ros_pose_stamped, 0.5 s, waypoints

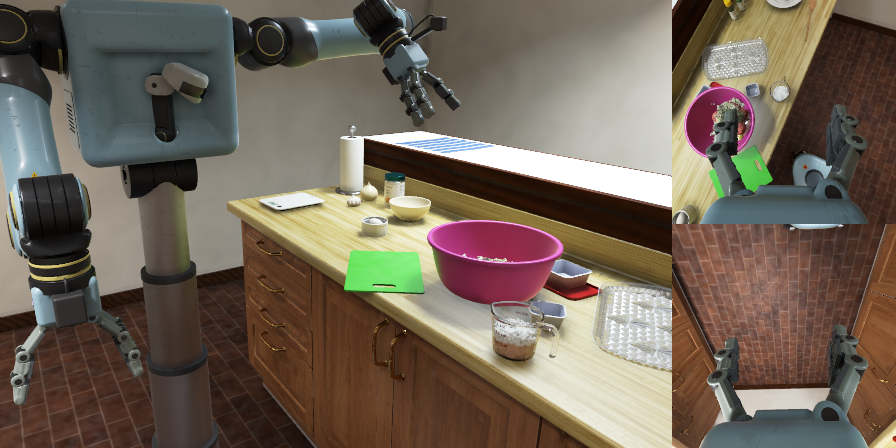R 516 -240 1100, 0 0 -100, 0 100 0, 104. L 407 434 1382, 56 29 -77, 36 -93 -9, 104. Camera 1171 -273 1492, -81 50 -30, 53 85 0
right_pose: {position: {x: 0.5165, y: -0.2401, z: 1.0997}, orientation: {x: 0.000, y: -1.000, z: 0.000, w: 0.000}}
right_gripper: {position: 0.1040}
left_pose: {position: {x: 0.4072, y: 0.4344, z: 1.3820}, orientation: {x: -0.928, y: -0.159, z: -0.320, w: 0.104}}
left_gripper: {position: 0.1040}

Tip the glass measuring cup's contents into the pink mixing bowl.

right_pose: {position: {x: 0.5151, y: -0.2411, z: 1.0999}, orientation: {x: 0.000, y: -1.000, z: 0.000, w: 0.000}}
left_pose: {position: {x: 0.4621, y: 0.4585, z: 1.1866}, orientation: {x: -0.845, y: -0.263, z: -0.451, w: 0.115}}
